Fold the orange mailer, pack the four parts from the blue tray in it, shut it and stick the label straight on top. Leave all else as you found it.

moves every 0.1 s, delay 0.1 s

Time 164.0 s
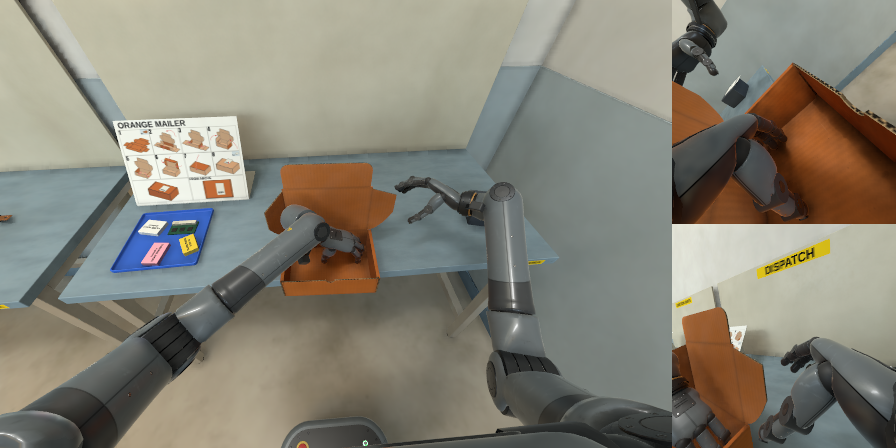C547 R552617376421561506479463591085t517496623i528597625m506598624r483597621e578617269 L506658357501599511401503489084t516505623i528405625m506404625r483403621e432607279

L497516503488500500500i500498500
L497516502490500500500t501496501
L496515502492500500500t501495501
L496514501494499501500t501494501
Lt501494501i500501500m500499502
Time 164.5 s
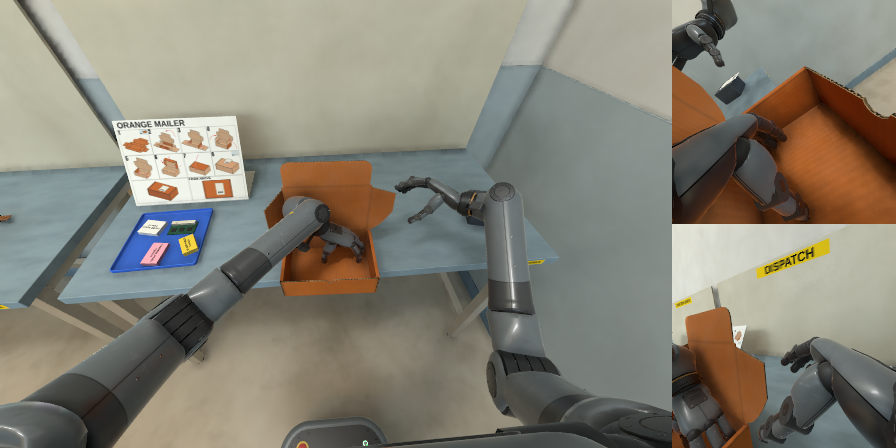C547 R552617376421561506479463591085t517496623i528597625m506598624r483597621e577617268 L507658357503600495401502490086t517506623i528403625m506404623r483403621e437603285

Lt501493501
Lm500499503
Lt501492502
L497515500m500499503
R500502505
R501503506 Lt501492501
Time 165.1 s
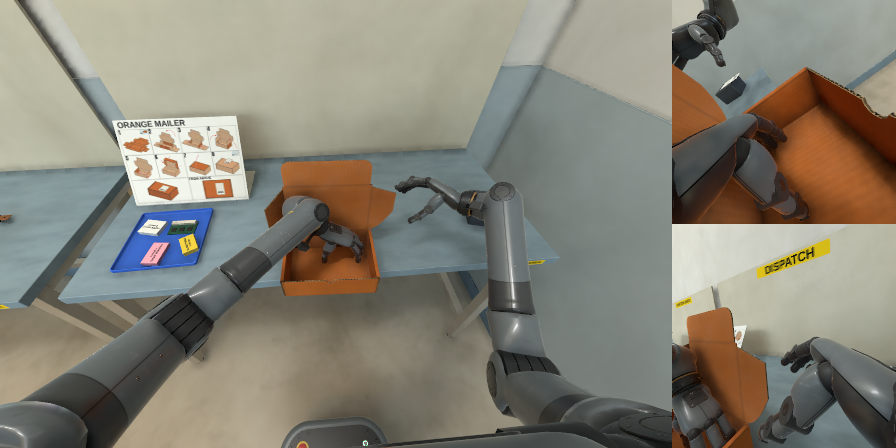C547 R552617376421561506479463591085t517496623i528597625m506598624r483597621e578617268 L507658357503600495401503489085t517505624i528404625m506403624r483403621e437603285

R501504507 Lt501492501
Lt501491501
hold
hold
R499505518498500500500t500505500i500496500m500495500r500495500
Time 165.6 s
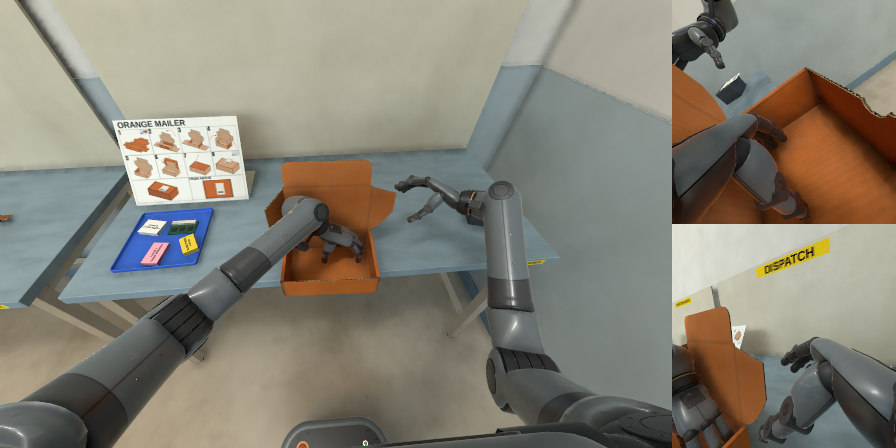C547 R552617377421561506479463591085t517496623i528597625m506598624r483597621e578616269 L507658357503600495401503490085t517505623i528404625m506403624r483403621e437603285

R497508533497500500500t500506500 Lt501490501
R495510541496500500500i500496500m500495500r500495500
R492510541495501500500t500503500i500499500m500499500
R484509528491501499500t500507500i500496500m500497500
R476509513488501499500t499500500i500498500m500499500 Lt501490501m500500502
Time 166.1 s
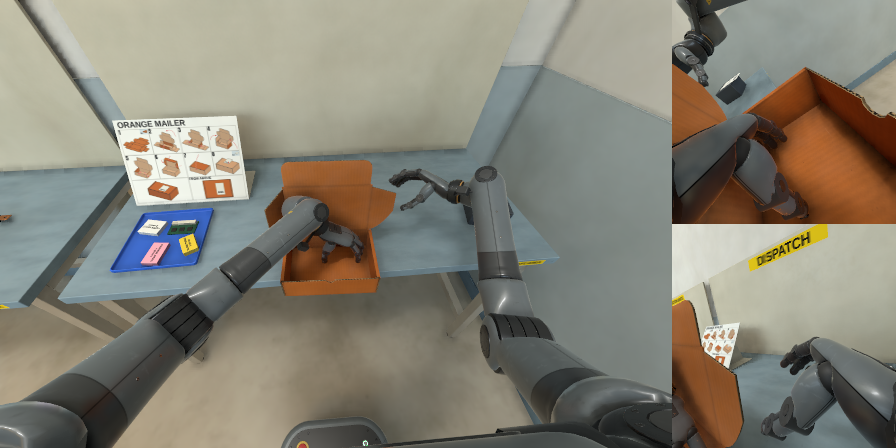C547 R550620392420561502479468592074t517502623i528593625m506593624r483592621e577608283 L507658357503600495401503490084t517504623i528404625m506403624r483403621e437603285

R476507502488501499500t500498500
R481504495490500499500
R491503487494500500500
R498501481
R499500478499501500500
